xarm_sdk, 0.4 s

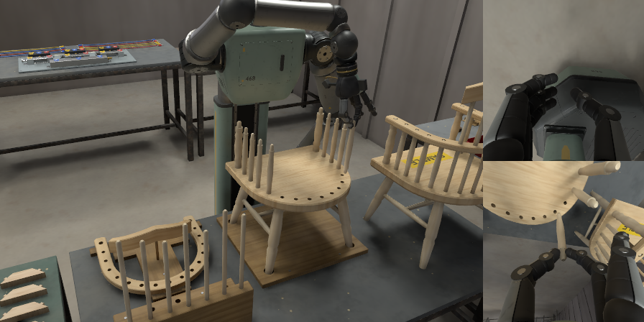R 484 154 1061, 18 18 -97, -45 89 8, 5, tips 0 -14 145, 23 84 143, 0 10 147, -23 87 141. L -140 296 322, 0 -2 -100, 100 1 0, 20, tips 0 20 145, 23 -18 146, 0 -18 146, -23 -18 146. Base. Camera 1491 -552 1566, -83 29 -48, 32 95 3
right.set_servo_cartesian([484.3, 154.5, 1060.8, 175.2, 14.1, -154.6])
right.set_gripper_position(37)
right.move_thumb(0.0, -13.6, 144.9)
right.move_index(23.0, 84.2, 143.0)
right.move_middle(0.0, 9.6, 146.6)
right.move_ring(-23.0, 86.9, 141.4)
left.set_servo_cartesian([-140.5, 295.5, 321.8, 179.9, 1.3, 90.8])
left.set_gripper_position(134)
left.move_thumb(0.0, 19.9, 144.8)
left.move_index(23.0, -17.7, 146.3)
left.move_middle(0.0, -17.7, 146.3)
left.move_ring(-23.0, -17.7, 146.3)
base.move(0.0, 0.0, 0.0)

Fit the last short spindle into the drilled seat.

right.set_servo_cartesian([468.9, 202.8, 1060.7, 174.8, 14.5, -153.1])
right.set_gripper_position(0)
right.move_thumb(0.0, -5.2, 141.8)
right.move_index(23.0, 88.8, 139.8)
right.move_middle(0.0, -4.3, 140.5)
right.move_ring(-23.0, 87.9, 141.0)
left.set_servo_cartesian([-140.5, 295.4, 321.8, 179.9, 1.3, 90.8])
left.set_gripper_position(137)
left.move_thumb(0.0, 19.8, 144.8)
left.move_index(23.0, -18.6, 146.7)
left.move_middle(0.0, -18.6, 146.7)
left.move_ring(-23.0, -18.6, 146.7)
base.move(0.0, -0.1, 0.0)
